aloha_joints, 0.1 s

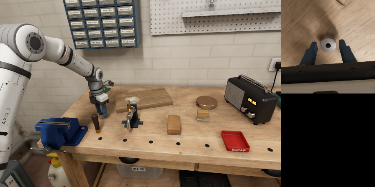R joints 21 37 94 0 49 -154, 598 -202 36, 0 0 -100, -72 -69 0, 46. Torso joints 489. Camera -171 -385 550, 88 -4 -48, -8 -99 -6
[0.359, 0.646, 1.646, 0.001, 0.848, -2.691, 0.42, 0.489]

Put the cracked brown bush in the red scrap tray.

[0.380, 0.576, 1.622, 0.001, 0.942, -2.677, 0.42, 0.489]
